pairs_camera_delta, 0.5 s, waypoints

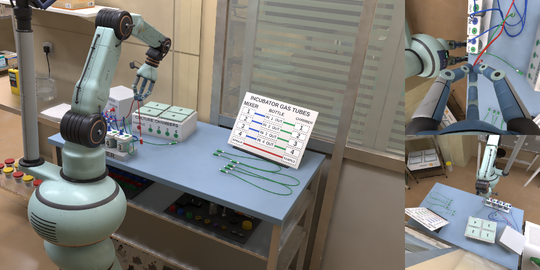R -279 -165 1821, -39 90 18, 75 20 63, 1, tips 0 -8 149, 7 6 148, -6 5 147. Base. Camera 897, 5 -91 -42

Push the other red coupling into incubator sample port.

position x=+8 y=+5 z=+4 rotation rx=+0.1 ry=-2.0 rz=-0.9 grip=-1 thumb thumb_x=+0 thumb_y=+9 thumb_z=-4 index index_x=-7 index_y=-6 index_z=-4 middle middle_x=+5 middle_y=-5 middle_z=-3 | base forward=+0 left=+0 turn_left=+0.0
